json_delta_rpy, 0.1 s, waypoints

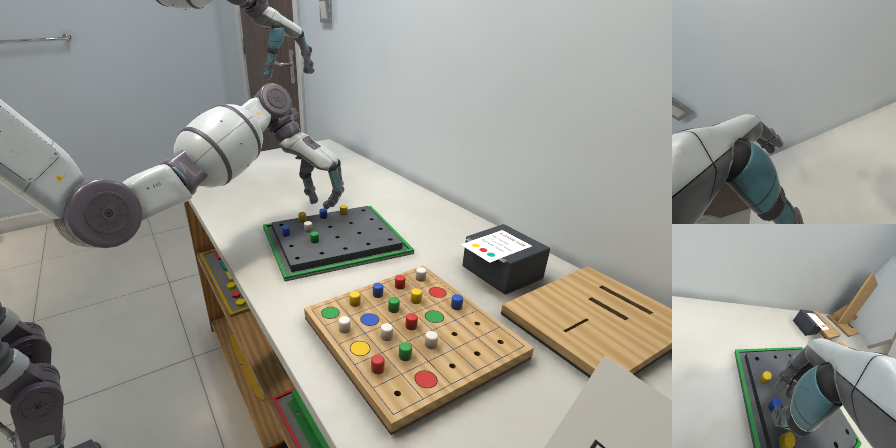R 751 -301 77, 0 1 -100, 41 -91 -1, 21, tips 21 37 153, 34 79 155, 9 79 155. L 879 -2 341, 0 0 -100, -100 0 0, 119, tips 22 14 152, 30 -130 154, 6 -130 154. Camera 174 -1078 512, 55 69 -47, 77 -64 -3

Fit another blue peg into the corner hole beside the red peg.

{"right": {"position": {"x": 1.6, "y": -0.7, "z": -19.1}, "rotation": {"roll": 0.2, "pitch": -0.3, "yaw": -0.5}, "grip": 0.17, "thumb": {"thumb_x": 0.3, "thumb_y": 0.7, "thumb_z": 0.1}, "index": {"index_x": 0.0, "index_y": -0.1, "index_z": 0.0}, "middle": {"middle_x": 0.0, "middle_y": -0.1, "middle_z": 0.0}}, "left": {"position": {"x": 0.0, "y": -0.2, "z": -0.6}}}
